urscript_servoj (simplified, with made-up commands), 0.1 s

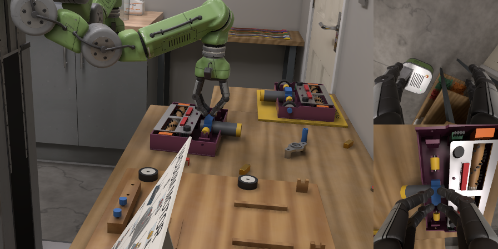R joints -25 3 46 60 126 140 -25, 499 -5 79, 0 0 -100, -100 8 0, 5, tips 18 -11 146, 18 10 148, -18 10 147, -18 -11 147. L joints 88 -37 74 72 126 140 -119, 92 530 84, 0 0 -100, 92 39 0, 126, tips 18 74 147, 18 -74 147, -18 -74 147, -18 74 147. Torso joints 731. Base. Camera 556 -1330 524, -8 93 -35, 99 11 4
right: servoj([-0.4308, 0.0455, 0.8113, 1.0471, 2.1972, 2.4474, -0.4318])
right: rq_move(245)
right: set_thumb([0.018, -0.011, 0.146])
right: set_index([0.018, 0.010, 0.148])
right: set_middle([-0.018, 0.010, 0.147])
right: set_ring([-0.018, -0.011, 0.147])
left: servoj([1.5420, -0.6434, 1.2952, 1.2527, 2.2001, 2.4413, -2.0780])
left: rq_move(0)
left: set_thumb([0.018, 0.074, 0.147])
left: set_index([0.018, -0.074, 0.147])
left: set_middle([-0.018, -0.074, 0.147])
left: set_ring([-0.018, 0.074, 0.147])
set_torso([0.731])
set_base([0.000, 0.000, 0.0000])

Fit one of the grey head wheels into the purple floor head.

right: servoj([-0.4303, 0.0430, 0.8261, 1.0440, 2.1855, 2.4643, -0.4449])
right: set_thumb([0.018, -0.010, 0.146])
right: set_index([0.018, 0.010, 0.147])
left: servoj([1.5442, -0.6427, 1.2930, 1.2523, 2.2028, 2.4395, -2.0787])
